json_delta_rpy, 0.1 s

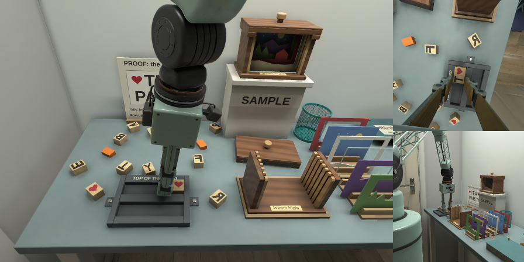R 659 -555 48, 14 -4 -99, 0 100 -4, 40. Camera 618 -189 471, -6 -80 -60, -100 4 5

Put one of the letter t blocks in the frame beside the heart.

{"arm": {"grip": 0.26}}
